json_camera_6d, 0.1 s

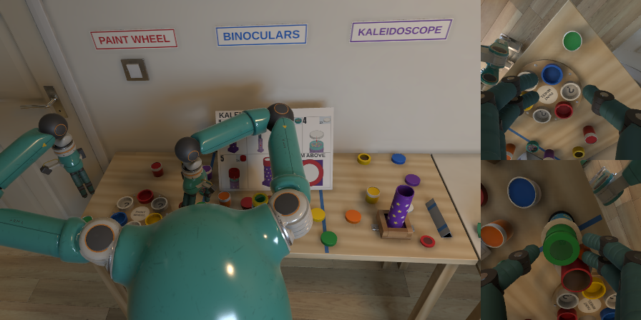R -127 145 1146, 8 74 67, -54 59 -60, 48, tips 0 -33 146, 12 32 147, -12 32 147. L -496 83 1132, 7 75 66, -59 -50 63, 50, tips 0 34 145, 12 -33 146, -12 -33 147. Base. Camera 984, -7 -74 -67
{"right": {"position": [-0.127, 0.145, 1.146], "rotation": [0.839, 0.311, -0.447, -0.539, 0.594, -0.598], "gripper": 0.048, "thumb": [0.000, -0.033, 0.146], "index": [0.012, 0.032, 0.147], "middle": [-0.012, 0.032, 0.147]}, "left": {"position": [-0.496, 0.083, 1.132], "rotation": [-0.801, 0.435, -0.411, -0.595, -0.500, 0.629], "gripper": 0.050, "thumb": [0.000, 0.034, 0.145], "index": [0.012, -0.033, 0.146], "middle": [-0.012, -0.033, 0.147]}, "base": [0.000, 0.000, 0.000]}

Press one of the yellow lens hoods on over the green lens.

{"right": {"position": [-0.123, 0.128, 1.133], "rotation": [0.834, 0.316, -0.452, -0.546, 0.591, -0.594], "gripper": 0.057, "thumb": [0.000, -0.038, 0.146], "index": [0.012, 0.037, 0.147], "middle": [-0.012, 0.037, 0.147]}, "left": {"position": [-0.496, 0.083, 1.131], "rotation": [-0.801, 0.435, -0.412, -0.595, -0.500, 0.629], "gripper": 0.051, "thumb": [0.000, 0.033, 0.145], "index": [0.012, -0.033, 0.146], "middle": [-0.012, -0.033, 0.147]}, "base": [0.000, 0.000, 0.000]}
